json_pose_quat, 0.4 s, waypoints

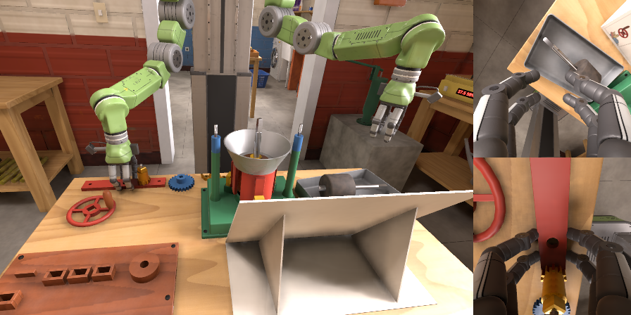R 385 -335 15, 0 0 -100, -100 -2 0, 34, tips 19 -24 146, 18 26 147, -18 26 147, -18 -24 147. L 473 431 221, 0 0 -100, 65 -76 0, 33, tips 19 25 147, 18 -25 147, -18 -24 147, -18 25 146. Base. Camera 1051 -90 490, -85 14 -50, 13 99 5
{"right": {"position": [0.385, -0.335, 0.015], "rotation": [0.001, -0.713, 0.701, 0.000], "gripper": 0.034, "thumb": [0.019, -0.024, 0.146], "index": [0.018, 0.026, 0.147], "middle": [-0.018, 0.026, 0.147], "ring": [-0.018, -0.024, 0.147]}, "left": {"position": [0.473, 0.431, 0.221], "rotation": [0.001, -0.938, -0.346, -0.001], "gripper": 0.033, "thumb": [0.019, 0.025, 0.147], "index": [0.018, -0.025, 0.147], "middle": [-0.018, -0.024, 0.147], "ring": [-0.018, 0.025, 0.146]}, "base": [0.000, 0.000, 0.000]}

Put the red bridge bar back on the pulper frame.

{"right": {"position": [0.386, -0.335, 0.059], "rotation": [0.000, -0.713, 0.701, -0.001], "gripper": 0.019, "thumb": [0.019, 0.004, 0.133], "index": [0.018, -0.014, 0.127], "middle": [-0.018, -0.014, 0.127], "ring": [-0.018, 0.015, 0.126]}, "left": {"position": [0.473, 0.430, 0.221], "gripper": 0.034, "middle": [-0.018, -0.025, 0.146], "ring": [-0.018, 0.024, 0.147]}}
